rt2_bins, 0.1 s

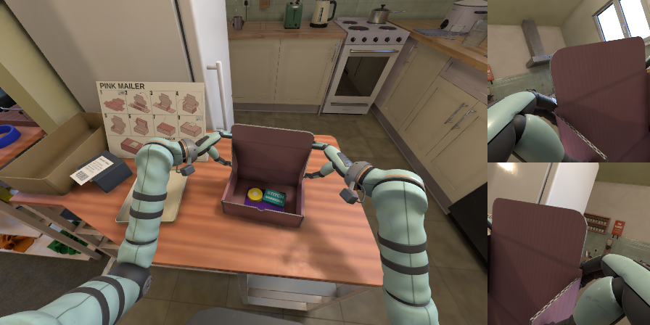R 515 -97 982, 29 64 -71, 85 17 50, 52, tips 14 7 105, 18 72 105, 4 72 106. L 530 106 982, 20 -68 -70, -81 29 -51, 53, tips 13 -7 104, 18 -73 105, 3 -72 105. Base. Head 9 38. Camera 156 12 1346, 68 12 -73, 15 -99 -2

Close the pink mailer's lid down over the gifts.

0 125 128 125 129 122 129 90 128 128 127 128 128 128 128 128 128 125 128 125 127 123 127 90 128 128 128 128 128 128 128 128 128 128 128 128 128 128
